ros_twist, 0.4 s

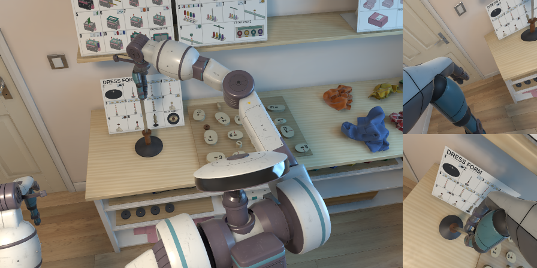R 882 96 1156, -44 13 -89, 85 -25 -45, 4, tips 19 43 153, 30 70 155, 6 65 153. L 503 597 1106, 0 0 -100, -100 0 0, 119, tips 22 14 152, 30 -130 154, 6 -130 154. Base. Camera -305 301 2150, 63 -27 -73, -38 -92 1

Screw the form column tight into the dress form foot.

right_twist: {linear: {x: -0.011, y: -0.003, z: 0.000}, angular: {x: 0.01, y: -0.01, z: -1.94}}
right_gripper: {position: 0.000}
right_thumb: {thumb_x: 0.001, thumb_y: -0.004, thumb_z: 0.001}
right_index: {index_x: 0.001, index_y: 0.002, index_z: 0.002}
right_middle: {middle_x: 0.000, middle_y: 0.006, middle_z: 0.004}
left_twist: {linear: {x: 0.000, y: 0.000, z: 0.000}, angular: {x: 0.00, y: 0.00, z: 0.00}}
left_gripper: {position: 0.119}
left_thumb: {thumb_x: 0.000, thumb_y: 0.000, thumb_z: 0.000}
left_index: {index_x: 0.000, index_y: 0.000, index_z: 0.000}
left_middle: {middle_x: 0.000, middle_y: 0.000, middle_z: 0.000}
cmd_vel: {linear: {x: 0.000, y: 0.000}, angular: {z: 0.000}}
